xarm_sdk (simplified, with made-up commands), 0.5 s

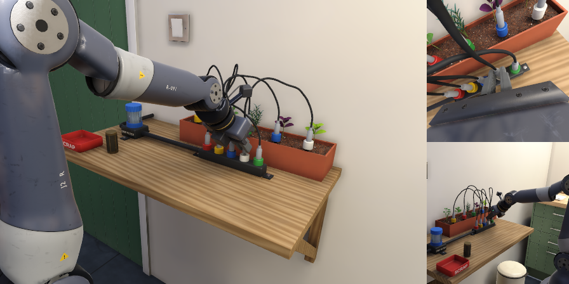R 568 -44 919, 70 -12 -71, -16 -99 1, 12. Base. Camera -72 -377 1210, 77 52 -37, 57 -82 4
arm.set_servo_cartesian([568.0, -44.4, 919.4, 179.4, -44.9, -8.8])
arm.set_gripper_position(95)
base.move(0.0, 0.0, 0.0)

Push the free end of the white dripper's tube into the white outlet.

arm.set_servo_cartesian([568.2, -45.7, 895.4, 179.4, -43.3, 3.6])
arm.set_gripper_position(1)
